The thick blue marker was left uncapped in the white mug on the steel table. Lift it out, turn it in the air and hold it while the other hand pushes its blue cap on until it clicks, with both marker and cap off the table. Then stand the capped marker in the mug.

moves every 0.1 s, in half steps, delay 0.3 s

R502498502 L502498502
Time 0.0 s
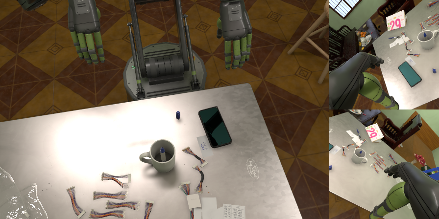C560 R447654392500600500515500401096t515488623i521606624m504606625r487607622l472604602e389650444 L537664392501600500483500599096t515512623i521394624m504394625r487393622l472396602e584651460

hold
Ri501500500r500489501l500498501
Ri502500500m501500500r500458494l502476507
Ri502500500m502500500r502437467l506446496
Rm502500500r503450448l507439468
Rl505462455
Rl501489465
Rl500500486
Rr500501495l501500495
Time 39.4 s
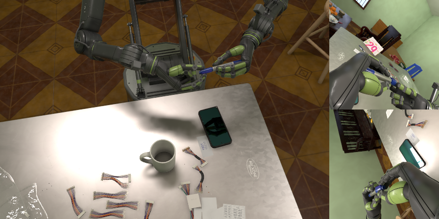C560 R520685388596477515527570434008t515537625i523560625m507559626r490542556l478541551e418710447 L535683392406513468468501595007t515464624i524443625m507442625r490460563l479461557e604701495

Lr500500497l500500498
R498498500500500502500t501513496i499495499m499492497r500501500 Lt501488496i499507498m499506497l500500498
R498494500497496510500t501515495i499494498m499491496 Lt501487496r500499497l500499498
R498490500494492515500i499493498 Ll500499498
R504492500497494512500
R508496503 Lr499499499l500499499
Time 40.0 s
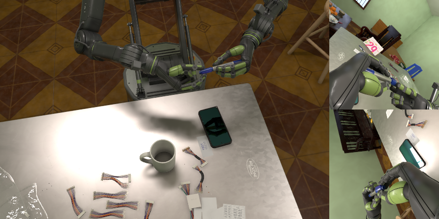C560 R520685388597479515526571434008t515537625i523560625m506559626r490543556l478541551e418709446 L535683392406513468468501595007t515464624i524443625m506442625r490460559l479460553e604701495

R506498505 Lr499499499l500499499
hold
L496498502
hold
Rt501518493i499492497m499490495 Lt502485495i498508497m500507497r500499500
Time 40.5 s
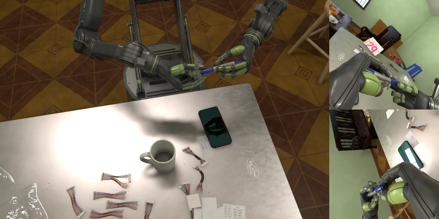C560 R521684387597486519523571434007t515537625i524559625m506558626r490543556l478541551e419706444 L535683392406513468468501595006t515464624i524444625m506443625r490458557l478458551e605701495

R504496504t503527488i498488495m499486493 Lt503476490i497513495m500511495
R508496505t503528487i498486494m499485492 Lt503474488i497514494m500512494
R515494506 Lt503474488m499513494
R523492509i496485494m500487493 Lr500500499
R529492511500498500500 Lt503475489i496514494
R531494511t504522490i495481493m501498500e528502497
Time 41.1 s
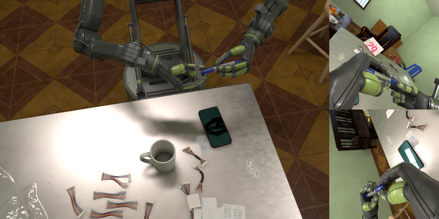C560 R522684388597486518523571434003t515540624i525560625m505556624r490543556l478541551e420706443 L535683392406513468468501595004t515463624i525444625m507442625r490457556l478458551e605701495

R533492514
R531492515i496480492m501500501
R525492513 Lt503478491i496515494m501515493
R519494512t504522489i495483494m500497498 Lt504476489i496514494m501513493
hold
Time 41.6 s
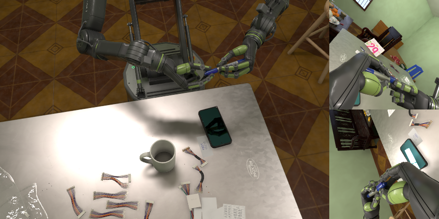C560 R526683388597486518522571434000t514543622i526562626m505548621r490543556l478541551e423706443 L537683392407513467467502594003t515461623i524444625m505442625r490457556l478458551e605700496

hold
R505498511t504520491m500497499 Lt503478490m500514494
R493502511t504519491i495484494 Lt503479491i497514495m500513494
R487504509
R483504506t504518492m500498499
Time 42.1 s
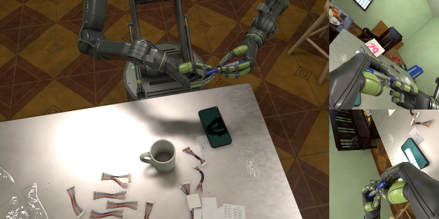C560 R527683388597486518522571433000t514545622i526563626m506548621r490543556l478541551e423706443 L537683392407513467466502594003t515460623i524442625m506441625r490457556l478458551e605700496

R487504505
R489502505t502513494i497487496 Lt503479491i496511496
Rt501505498i499495499m500499500
Rt500499500i500501500m500501500 Lm500512494
R498500502t499497500i499503500m500503500 Li497512495
